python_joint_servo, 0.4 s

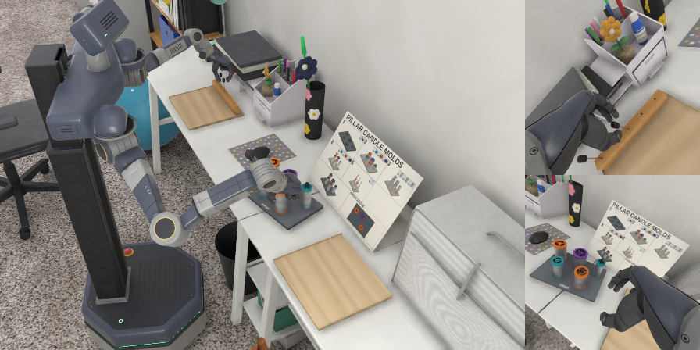R joints 55 65 -58 78 81 -81 -14, 553 -266 202, -13 22 -97, 87 50 0, 48, tips 15 15 124, 24 78 125, 7 79 125, -10 40 66, -22 40 59. L joints 92 63 -64 65 75 -68 -35, 415 625 121, 0 0 -100, -100 -6 0, 22, tips 15 -29 124, 24 -66 125, 6 -65 125, -10 -40 66, -21 -39 60. Torso joints 522. Base. Camera 376 -1467 1323, 8 76 -65, 99 -11 -1
right.servo_j([0.960, 1.132, -1.008, 1.357, 1.406, -1.418, -0.238])
right.gripper.move(0.048)
right.move_thumb(0.015, 0.015, 0.124)
right.move_index(0.024, 0.078, 0.125)
right.move_middle(0.007, 0.079, 0.125)
right.move_ring(-0.010, 0.040, 0.066)
right.move_little(-0.022, 0.040, 0.059)
left.servo_j([1.610, 1.101, -1.120, 1.140, 1.310, -1.193, -0.617])
left.gripper.move(0.022)
left.move_thumb(0.015, -0.029, 0.124)
left.move_index(0.024, -0.066, 0.125)
left.move_middle(0.006, -0.065, 0.125)
left.move_ring(-0.010, -0.040, 0.066)
left.move_little(-0.021, -0.039, 0.060)
torso.move(0.522)
base.move(0.000, 0.000, 0.000)

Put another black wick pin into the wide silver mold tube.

right.move_thumb(0.015, 0.016, 0.124)
right.move_index(0.024, 0.077, 0.125)
right.move_ring(-0.010, 0.040, 0.065)
right.move_little(-0.021, 0.040, 0.059)
left.servo_j([1.604, 1.104, -1.117, 1.130, 1.316, -1.197, -0.629])
left.gripper.move(0.010)
left.move_thumb(0.015, -0.035, 0.124)
left.move_index(0.023, -0.060, 0.125)
left.move_middle(0.006, -0.058, 0.125)
left.move_little(-0.021, -0.039, 0.059)
